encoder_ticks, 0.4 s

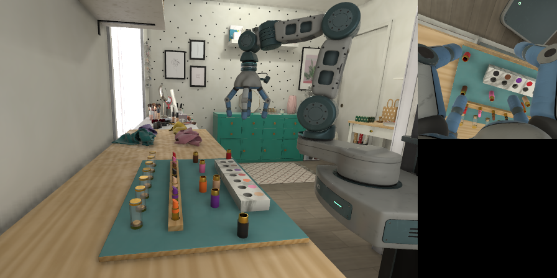R joints 59 -28 -15 116 -1 79 -107, 363 -272 216, 0 1 -100, 22 98 0, 110, tips 0 -63 158, 66 0 158, 0 66 158, -66 0 158. Torso joints 483. Base. Camera 466 597 282, 5 -98 -20, -100 -5 2
2719,1730,1878,3369,2039,2949,825,110,0,-63,158,66,0,158,0,66,158,-66,0,158,483,0,0,2048

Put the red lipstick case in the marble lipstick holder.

2704,1762,1977,3368,2038,2848,882,77,0,-44,158,48,0,158,0,48,158,-48,0,158,483,0,0,2048
